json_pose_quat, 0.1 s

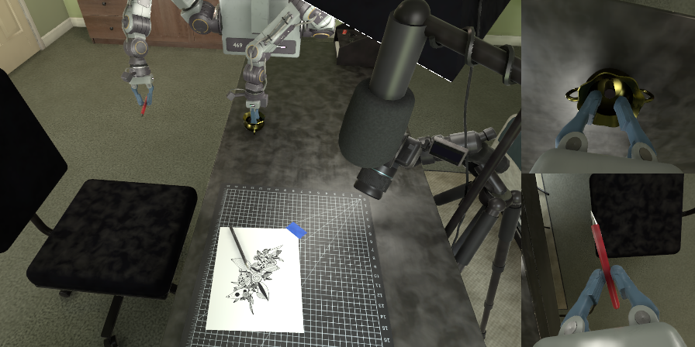R 351 -380 125, 34 6 -94, 17 -98 0, 9. L 301 0 48, 0 0 -100, -99 11 0, 19. Base. Camera 1329 119 770, -71 -7 -70, -10 100 0
{"right": {"position": [0.351, -0.380, 0.125], "rotation": [0.016, -0.981, -0.086, -0.172], "gripper": 0.009}, "left": {"position": [0.301, 0.000, 0.048], "rotation": [0.001, -0.666, 0.746, -0.001], "gripper": 0.019}, "base": [0.000, 0.000, 0.000]}

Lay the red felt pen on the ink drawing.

{"right": {"gripper": 0.000}, "left": {"position": [0.301, 0.000, 0.049], "gripper": 0.028}}
